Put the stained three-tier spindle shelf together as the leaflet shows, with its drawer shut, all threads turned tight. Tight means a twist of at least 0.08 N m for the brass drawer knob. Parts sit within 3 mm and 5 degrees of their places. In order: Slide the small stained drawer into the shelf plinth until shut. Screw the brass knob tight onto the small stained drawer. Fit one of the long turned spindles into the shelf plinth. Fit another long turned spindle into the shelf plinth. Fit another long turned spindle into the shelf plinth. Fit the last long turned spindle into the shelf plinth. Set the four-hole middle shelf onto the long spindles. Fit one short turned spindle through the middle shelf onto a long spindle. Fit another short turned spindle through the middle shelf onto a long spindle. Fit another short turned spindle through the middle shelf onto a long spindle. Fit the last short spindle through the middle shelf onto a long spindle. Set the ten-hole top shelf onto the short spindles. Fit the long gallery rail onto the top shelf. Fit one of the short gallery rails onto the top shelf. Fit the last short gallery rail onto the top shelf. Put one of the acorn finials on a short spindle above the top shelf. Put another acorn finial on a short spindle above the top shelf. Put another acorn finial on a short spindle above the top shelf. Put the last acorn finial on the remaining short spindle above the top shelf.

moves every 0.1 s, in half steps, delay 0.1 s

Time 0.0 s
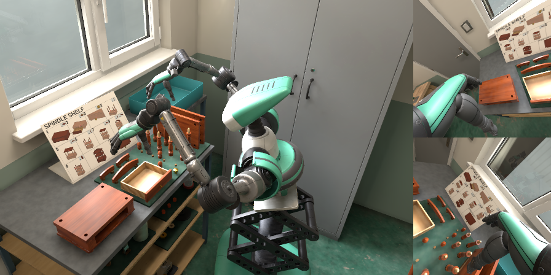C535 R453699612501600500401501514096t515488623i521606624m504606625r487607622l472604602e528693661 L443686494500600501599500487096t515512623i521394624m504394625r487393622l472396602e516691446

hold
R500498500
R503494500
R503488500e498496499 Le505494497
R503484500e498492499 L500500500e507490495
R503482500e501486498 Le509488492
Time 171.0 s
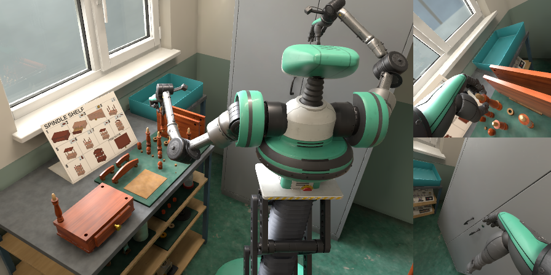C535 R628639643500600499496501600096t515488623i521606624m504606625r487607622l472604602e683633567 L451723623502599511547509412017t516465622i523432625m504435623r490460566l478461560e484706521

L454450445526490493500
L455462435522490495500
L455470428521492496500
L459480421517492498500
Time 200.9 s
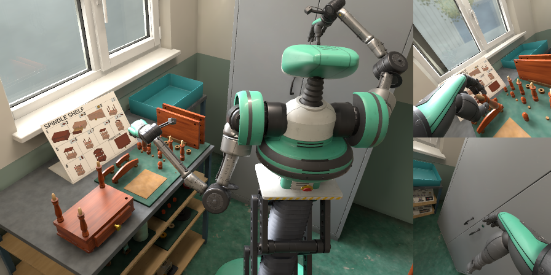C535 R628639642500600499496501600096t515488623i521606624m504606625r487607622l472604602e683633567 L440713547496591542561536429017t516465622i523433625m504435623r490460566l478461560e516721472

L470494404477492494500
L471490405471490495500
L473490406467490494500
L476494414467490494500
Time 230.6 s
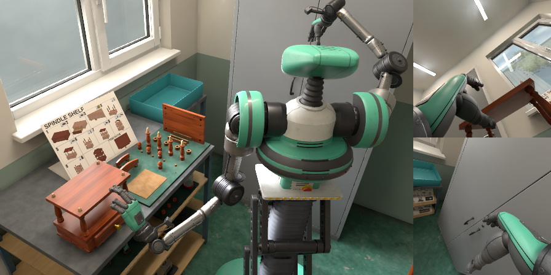C535 R628639642500600499496501600096t515488623i521606624m504606625r487607622l472604602e682633567 L428728475415498552497600499090t515506625i523400626m505402627r490460585l478458587e529730494

Lr500499489l500500483
Lr500499495l501500495
L502500501t500498501i500501500m500503500l500499497
L503496505498504499500t500492502i500506500m500508500l500499498
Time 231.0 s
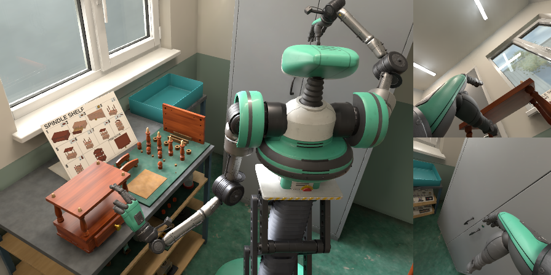C535 R628639642500600499496501600096t515488623i521606624m504606625r487607622l472604602e682633567 L428728475415498552497600499096t515512623i523399626m506394625r490460567l479462561e529730494

L507492511495508496500t500487501i501508499m500512500
L512484523492514494500t500487501m500512500
L518476532489520491500t500492499i500508499m500512500
L523470542486528489500t500493499i500511500m500512500e513502503
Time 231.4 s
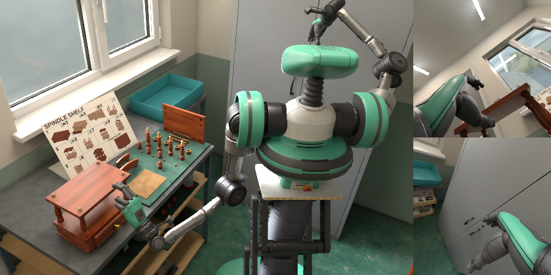C535 R628639642500600499496501600096t515488623i521606624m504606625r487607622l472604602e682633567 L430726479419503558500600495075t515498625i524408625m506408625r490460566l479461560e531730493

L526466547484532487500t500490500i500513500m500512500e502502514
L527464550484532487500t500489500i500512500m500512500e495502519
L526464551484532487500t500489500i500505500m500505500e497500507
L526464551484534487500t500491500i500505500m500506500e492500504
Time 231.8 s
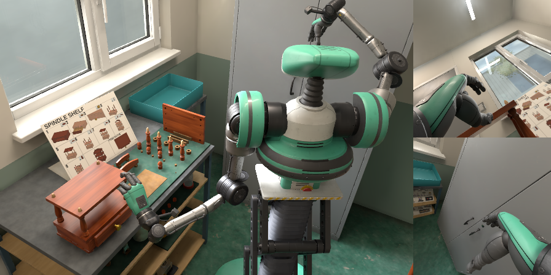C535 R628639642500600499496501600096t515488623i521606624m504606625r487607622l472604602e682633567 L436720489434516573506598483049t515487625i524424625m506423626r490460566l479461560e533731495

L527464550483534486500t500498499m500504499e491500498
L527462550483534486500t501486497i499511498m500511497r500500498l500500498
L526464551483532486500t500498500i500501500m500501500r499500500l501500500
L524464553484532487500t501490499i500504500m500504500r500500499l500500499
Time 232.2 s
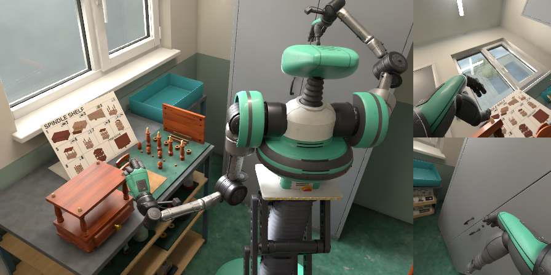C535 R628639642500600499496501600096t515488623i521606624m504606625r487607622l472604602e682633567 L443712501458534584510594467028t516475623i523432624m506431624r490460565l479461559e532731493

L523466554484532487500t499505501i500496501m500496501r500500501l500500501
L523470557483528486500
L521478563481524485500
L519484566480520484500
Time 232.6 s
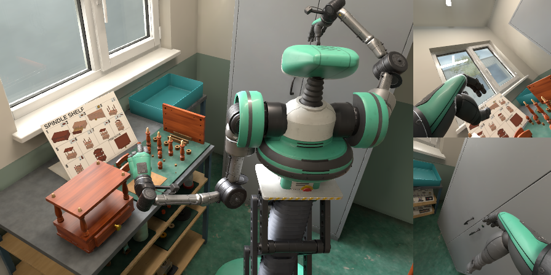C535 R628639642500600499496501600096t515488623i521606624m504606625r487607622l472604602e682633567 L448707513479548585511588454036t515479624i523428625m506428625r490460566l479461560e531730489

L516490572478514482500
L515498577475508483500
L513506582474504482500
L507512587472500480500
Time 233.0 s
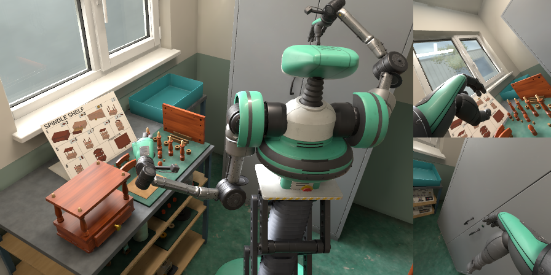C535 R628639642500600499496501600096t515488623i521606624m504606625r487607622l472604602e682633567 L452706527491562578516578440037t515479624i523428625m506427625r490460566l479461560e531729487

L503518592471496482500
L499522597470492486500
L495524599472492487500e482498501
L491524601470492489500e469498506
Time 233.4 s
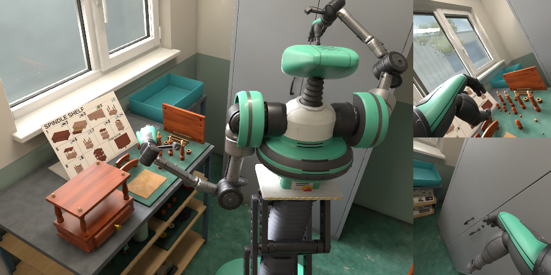C535 R628639642500600499496501600096t515488623i521606624m504606625r487607622l472604602e682633567 L453711546498578563527561425037t515479624i523428625m506427625r490460566l479461560e530729488

L485526601472492490500
L480526605472490493500
L476526606474492497500
L473526607476492498500
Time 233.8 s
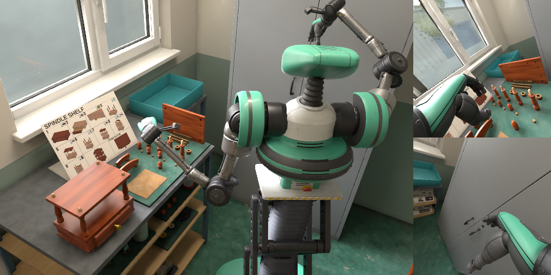C535 R628639642500600499496501600096t515488623i521606624m504606625r487607622l472604602e683633567 L450718569501590543535540415037t515479624i523428625m506427625r490460566l479461560e517728493

L469526609476494498500
L466526609474494500500e432480566
L466526609476494501500
L466526609476494501500
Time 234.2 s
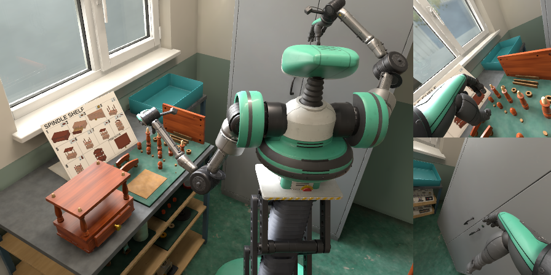C535 R628639642500600499496501600096t515488623i521606624m504606625r487607622l472604602e682633567 L444724591501596526538524411037t515479624i523428625m506427625r490460566l479461560e504724505

L466526609476494501500
L467528605476494501500
L469534599479494501500
L472542583482494501500
